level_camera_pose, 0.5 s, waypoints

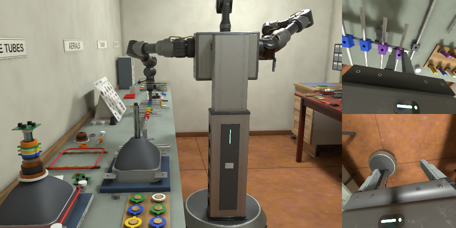R 668 204 2179, 1 100 0, 99 -1 13, 110. L -161 419 2278, 0 100 0, -2 0 100, 17. Base. Camera 516, 0 23 97, 100 2 0
R667551795501600500599499513110 L460605819500600500498500600017 B500500500

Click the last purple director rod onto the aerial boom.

L460609820500600500498500600000
